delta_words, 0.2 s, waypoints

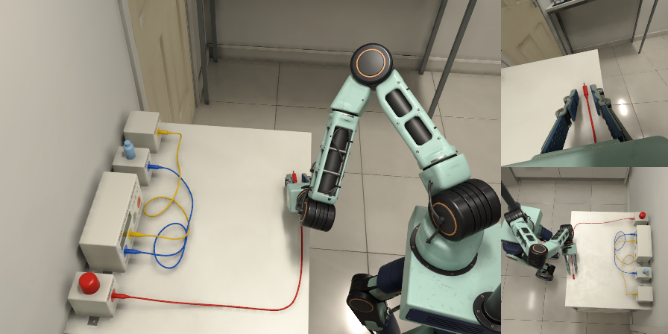R 139 1141 909, -7 57 82, 100 1 8, 31. Base. Camera 1184, 1 77 64, 100 -1 0

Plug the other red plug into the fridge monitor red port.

R down 7 away 8 tipaway 0 B500500500
